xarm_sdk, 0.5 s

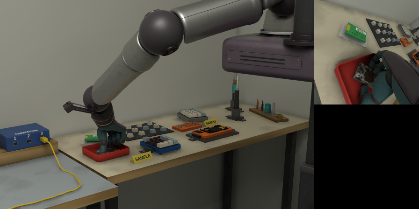R 553 155 821, 0 0 -100, 43 -90 0, 31, tips 14 16 107, 16 78 108, 6 45 63, -10 43 56, -22 42 51. Base. Camera -442 1091 1311, 63 -74 -24, -76 -65 0
arm.set_servo_cartesian([552.7, 154.9, 820.9, 179.8, -0.1, 25.7])
arm.set_gripper_position(274)
arm.move_thumb(14.1, 15.6, 107.3)
arm.move_index(15.9, 78.5, 107.9)
arm.move_middle(6.2, 44.6, 62.7)
arm.move_ring(-10.3, 43.1, 56.2)
arm.move_little(-22.0, 41.7, 51.4)
base.move(0.0, 0.0, 0.0)

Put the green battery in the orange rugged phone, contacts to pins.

arm.set_servo_cartesian([556.6, 153.5, 855.2, 179.7, 0.0, 26.2])
arm.set_gripper_position(281)
arm.move_thumb(16.1, 14.9, 108.0)
arm.move_index(16.1, 78.8, 109.2)
arm.move_middle(6.2, 43.4, 73.9)
arm.move_ring(-10.2, 40.3, 66.0)
arm.move_little(-21.4, 38.8, 59.6)
base.move(0.0, 0.1, 0.0)
